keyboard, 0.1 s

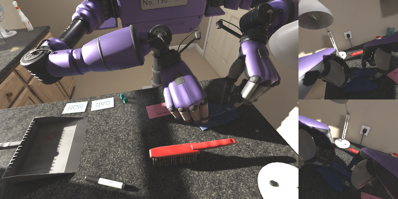R 179 487 391, 38 93 3, 13 -2 -99, 15, tips 28 54 216, 27 113 219, 11 76 123, -17 70 112, -37 69 101. L 285 445 403, -35 92 -19, -13 15 98, 0, tips 28 -70 215, 29 -98 217, 11 -79 109, -17 -75 98, -38 -73 89. Camera 1423, -5 70 71, 100 7 0

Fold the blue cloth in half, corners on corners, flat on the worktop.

R> x8 thumb 0 6 -2 index 0 -6 -3 middle 0 -1 -5 ring 0 1 -4 little 0 0 -3
